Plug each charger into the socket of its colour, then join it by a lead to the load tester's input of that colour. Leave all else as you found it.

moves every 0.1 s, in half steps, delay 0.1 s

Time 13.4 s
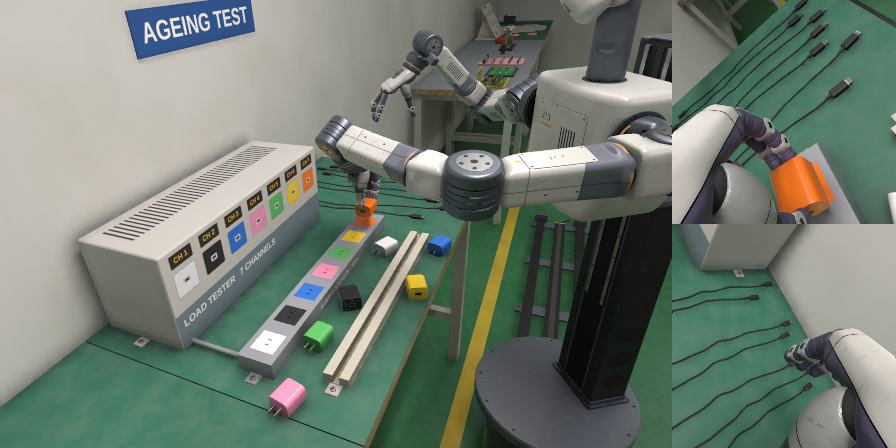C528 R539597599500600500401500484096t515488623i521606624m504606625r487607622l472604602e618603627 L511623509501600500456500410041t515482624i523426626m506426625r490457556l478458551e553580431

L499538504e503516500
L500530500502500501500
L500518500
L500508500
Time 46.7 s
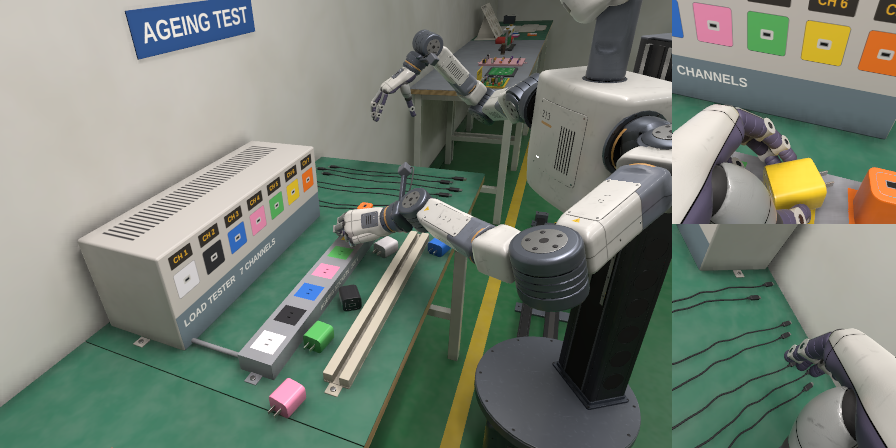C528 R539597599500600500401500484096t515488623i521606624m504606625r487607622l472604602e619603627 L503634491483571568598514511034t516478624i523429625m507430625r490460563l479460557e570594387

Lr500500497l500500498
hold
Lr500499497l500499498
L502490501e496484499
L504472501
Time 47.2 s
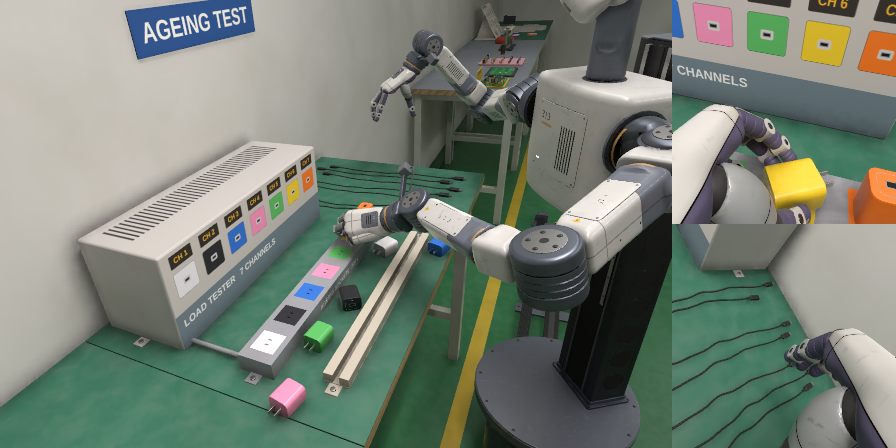C528 R539597599500600500401500484096t515488623i521606624m504606625r487607622l472604602e619603627 L503634491483571568598514511034t516478624i523429625m506430625r490460559l479460554e570594386

L507450501498504503500r500499498l500499498
L507436501494508508500
L507444501489516514500
L503468502484522520500t502469490r499498499
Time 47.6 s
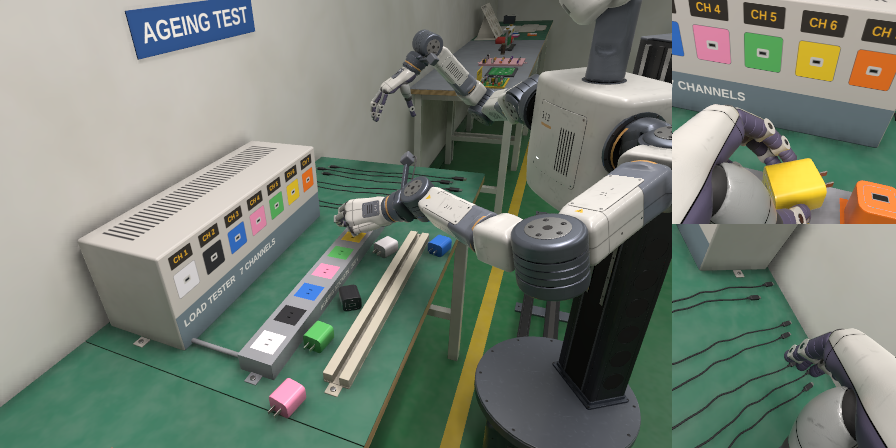C528 R539596599500600500401500484096t515488623i521606624m504606625r487607622l472604602e618603627 L504626492483572568598516508034t516478624i523429625m506430625r490459557l478458551e570587385

L500488503483526525500
L499498502482528526500
L499498502482528526500e501472496
L500498503482528526500
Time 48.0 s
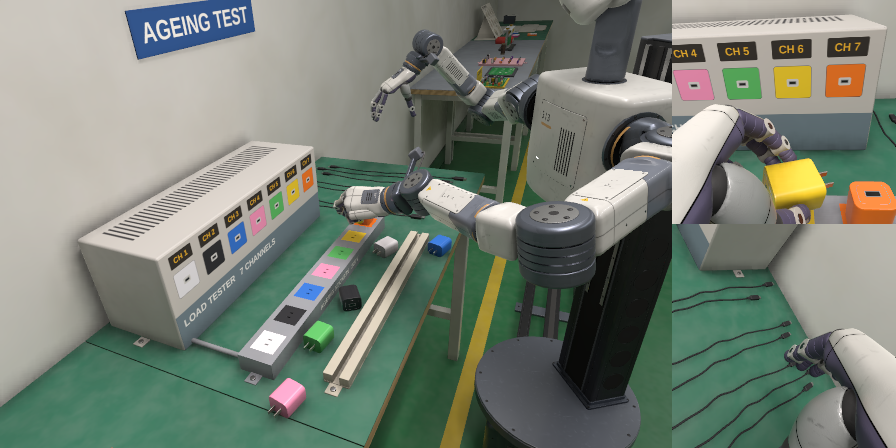C528 R539597599500600500401500484096t515488623i521606624m504606625r487607622l472604602e618603627 L504622492482576562594531490034t515478624i523429625m506430625r490457556l478458551e570582384

L500498503482528526500
L500498503482528526500
L500498500480528525500
L502498501480528525500
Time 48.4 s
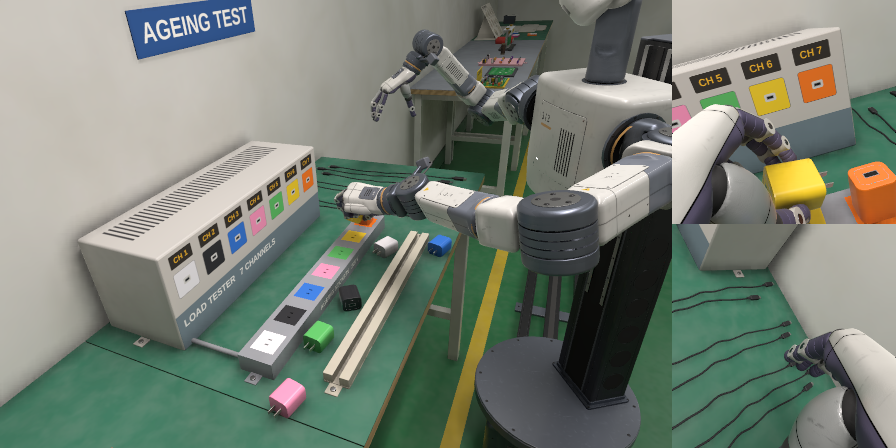C528 R539597599500600500401500484096t515488623i521606624m504606625r487607622l472604602e618603627 L504622492479580557585543470034t515478624i523429625m506430625r490457556l478458551e570578384

L500498503482528526500
L500500503482528526500
L500498503482528526500
L500498500482528526500
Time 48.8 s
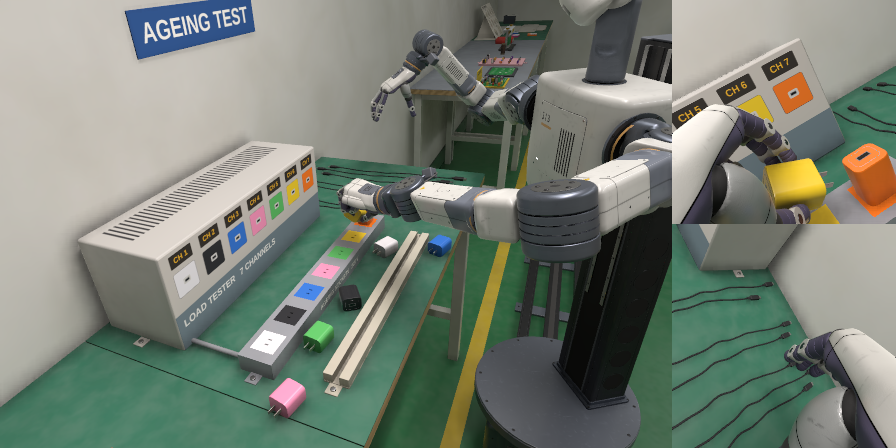C528 R539597599500600500401500484096t515488623i521606624m504606625r487607622l472604602e618603627 L504622492474583550566552447034t515478624i523429625m506430625r490457556l478458551e569573385

L502498501482528526500
L502500501480528525500
L500498503480528525500
L500500503482528526500
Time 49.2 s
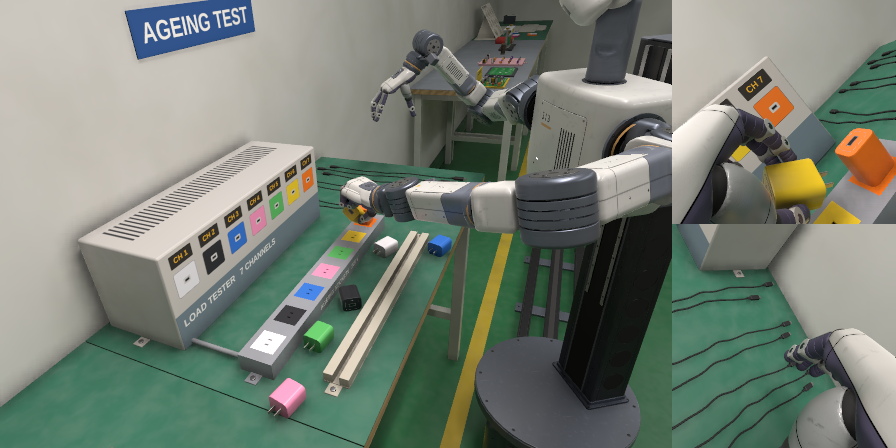C528 R539596599500600500401500484096t515488623i521606624m504606625r487607622l472604602e618603627 L504622492468584544545555429034t515478624i523429625m506430625r490457556l478458551e569569386

L500500500482528526500
L500500500482528526500
L502498501480528525500
L500500503480528525500
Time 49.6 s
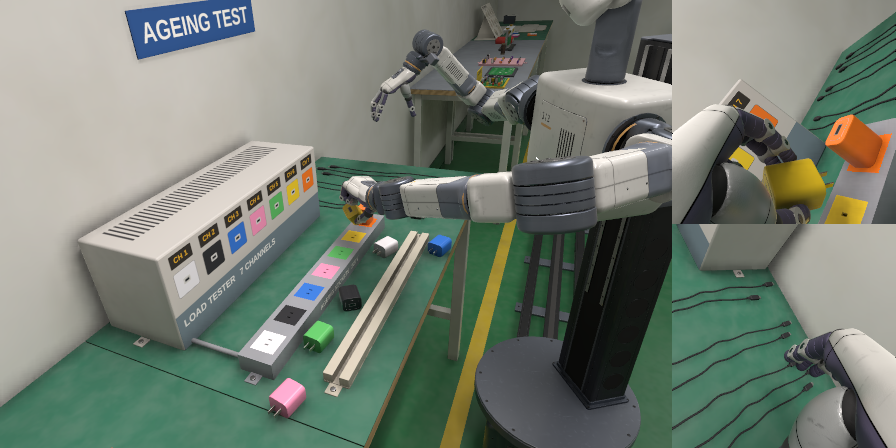C528 R539597599500600500401500484096t515488623i521606624m504606625r487607622l472604602e618603627 L504622492462583541524551417034t515478624i523429625m506430625r490457556l478458551e568566388

L502500501482528526500
L502500501482528526500
L502500501482528526500
L502500501480528525500
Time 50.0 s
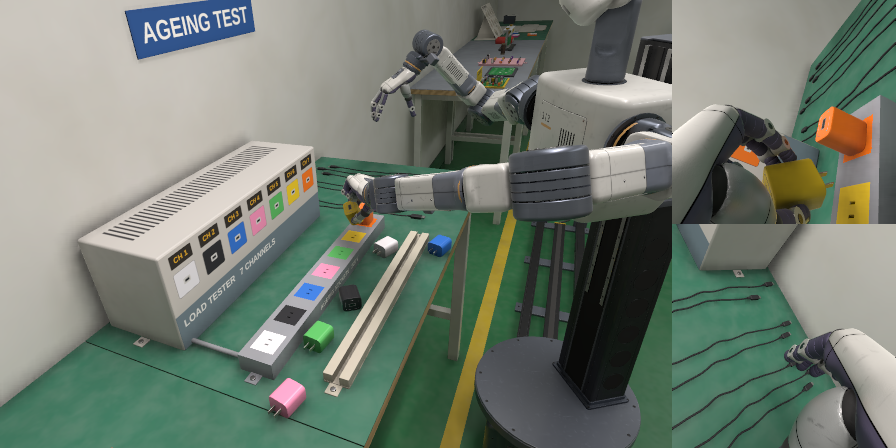C528 R539597599500600500401500484096t515488623i521606624m504606625r487607622l472604602e618603627 L504622493454580538495540409034t515478624i523429625m506430625r490457556l478458551e567563391

L500500500480528525500
L500500500482528526500
L502500501483528525500
L502500501482528526500
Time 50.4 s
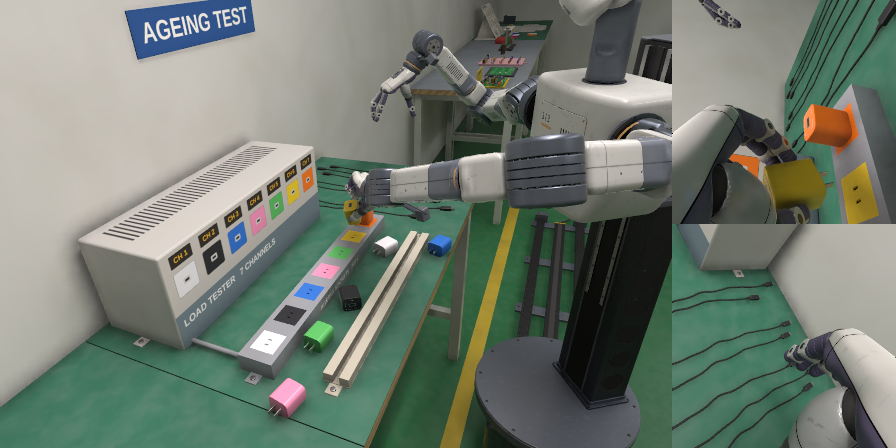C528 R539597599500600500401500484096t515488623i521606624m504606625r487607622l472604602e618603627 L503622493447576537472525407034t515478624i523429625m506430625r490457556l478458551e566560393

L502500501480526525500
L500504500482526524500
L500514500485522519500
L500532500490516513500
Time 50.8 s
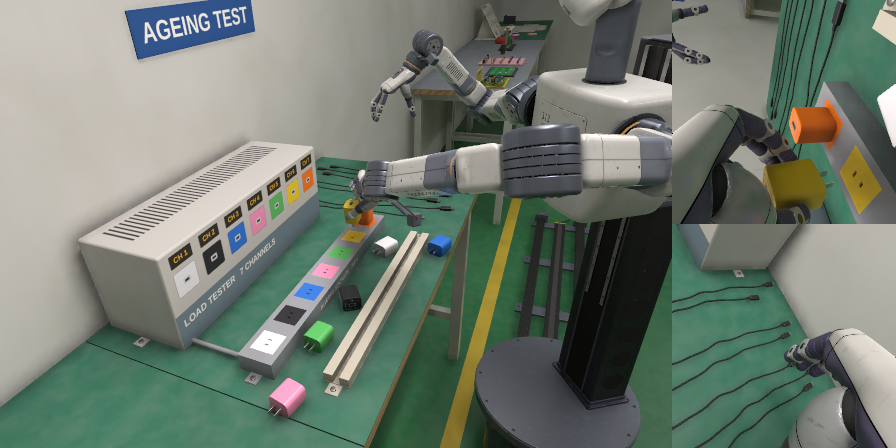C528 R539597599500600500401500484096t515488623i521606624m504606625r487607622l472604602e618603627 L503622493441571538452507412034t515478624i523429625m506430625r490457556l478458551e565557396

L500536500495508506500
L500522500
hold
hold
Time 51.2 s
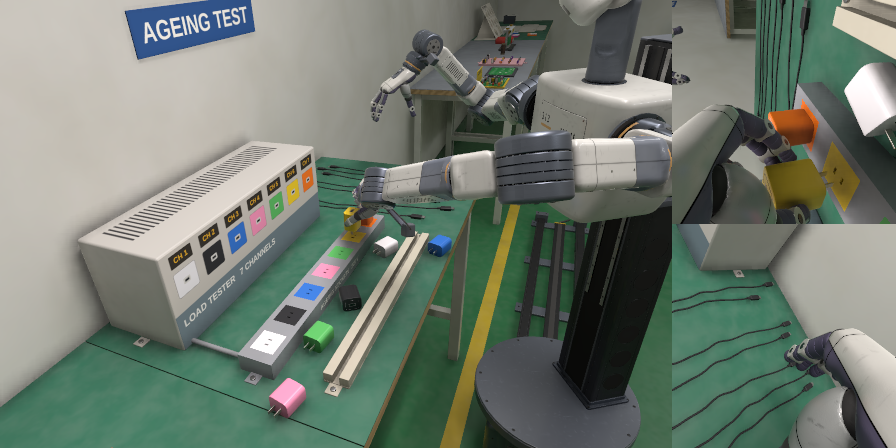C528 R539597599500600500401500484096t515488623i521606624m504606625r487607622l472604602e618603627 L503627493440570539446500416034t515478624i523429625m506430625r490457556l478458551e564560397

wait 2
L500504500498500499500
L500508500498500496500
L500512500498500496500
L500512500
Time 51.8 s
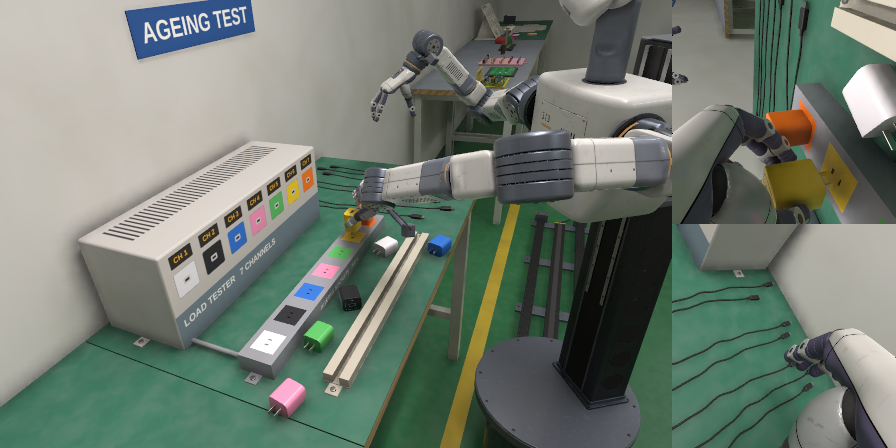C528 R539597599500600500401500484096t515488623i521606624m504606625r487607622l472604602e618603627 L503628493441571539446500416034t515478624i523429625m506430625r490457556l478458551e564560397

L500510500
L500508500
L500506500
hold
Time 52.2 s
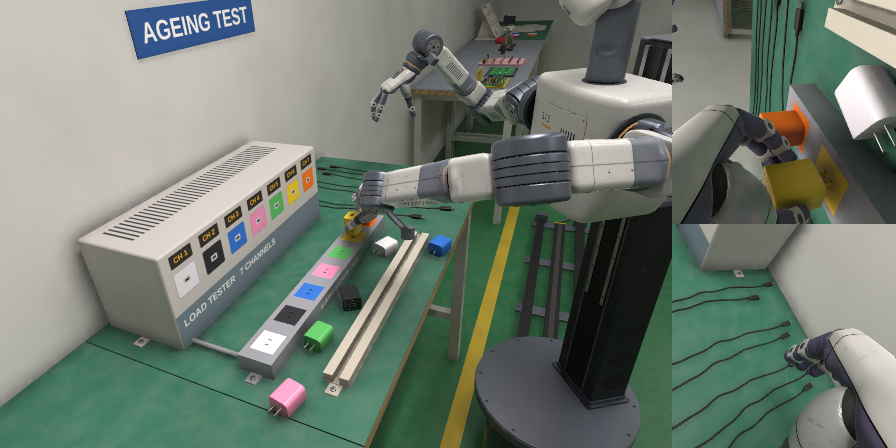C528 R539597599500600500401500484096t515488623i521606624m504606625r487607622l472604602e618603627 L503630493441571538446501416034t515478624i523429625m506430625r490457556l478458551e563561398

hold
L500508500
L500516500
L500520500
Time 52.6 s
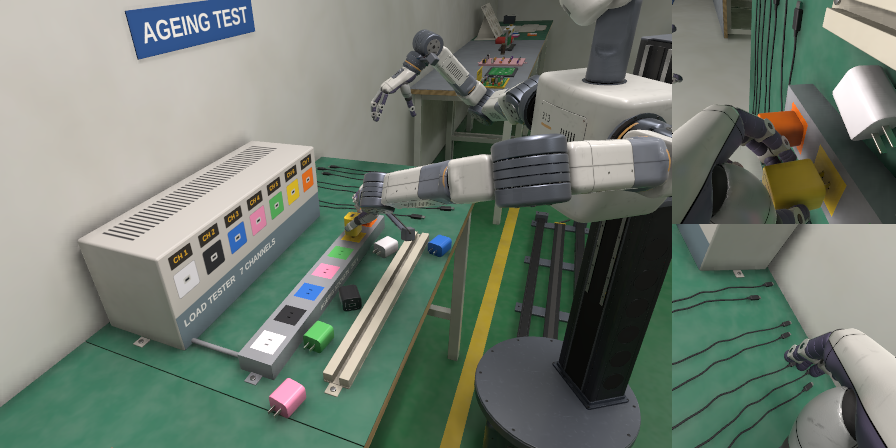C528 R539596599500600500401500484096t515488623i521606624m504606625r487607622l472604602e618603627 L503630493441571539446501416034t514478624i523429625m506430625r490457556l478458551e563562398

L500524500t505470490i499515496m500516494
hold
hold
L498514499
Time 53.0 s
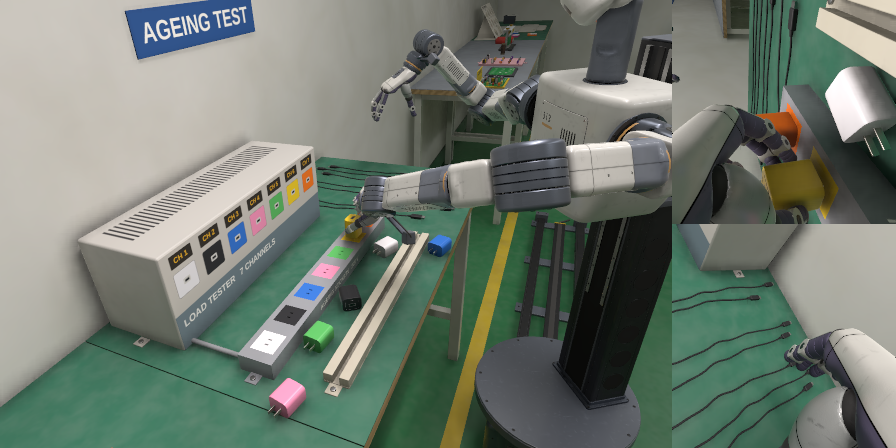C528 R539596599500600500401500484096t515488623i521606624m504606625r487607622l472604602e618603627 L504632493441571539446501416034t513478624i523430625m506430625r490457556l478458551e563563397

hold
hold
L500506500t503484497i499508499m500508498
L499502502t501500500i500501500m500501500
L499500502t500502500i500498500m500498500
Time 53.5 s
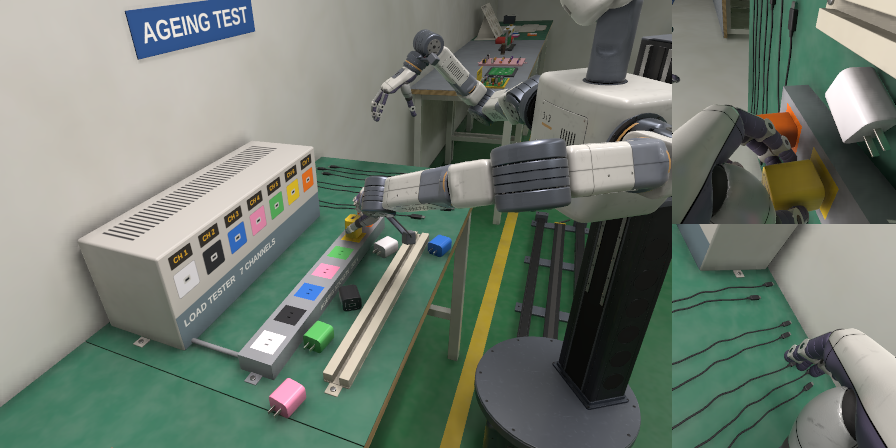C528 R539596599500600500401500484096t515488623i521606624m504606625r487607622l472604602e618603627 L504632493441571539446501416034t514479624i523429625m506430625r490457556l478458551e563563397

L499498502498500499500t500504500i500496500m500496500
L500484500498500496500t500505500i500493500m500493500r500501502l500501501
L499466502495500493500t501505500i500493500m500493500r501503503l501503503
L499460502491500485500t501502500i500496500m500496500r500502506l500501504
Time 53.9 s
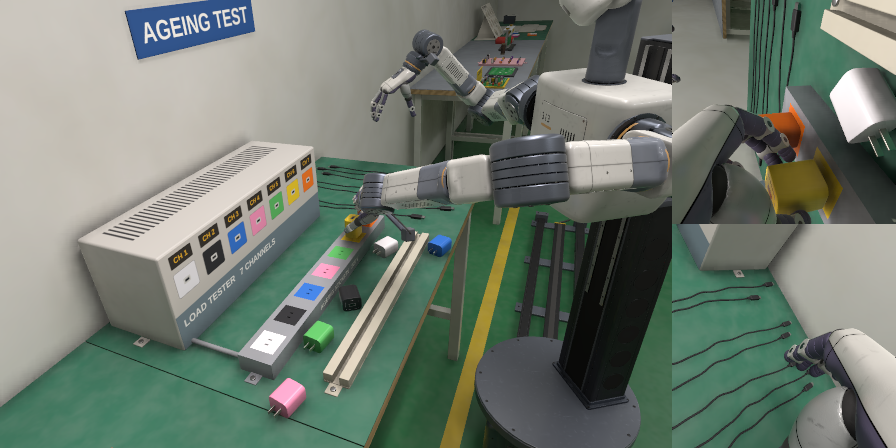C528 R539597599500600500401500484096t515488623i521606624m504606625r487607622l472604602e618603627 L504630493442572538446501416045t514484624i523424625m506424625r490458557l478459551e563562398

L498464503486500479500i500499500r500501504l501501503
L496470502483500474500r500500503l500499504
L495472503483500474500r500500502l501501504
L496476502486500479500r500500502l501501504e492478537
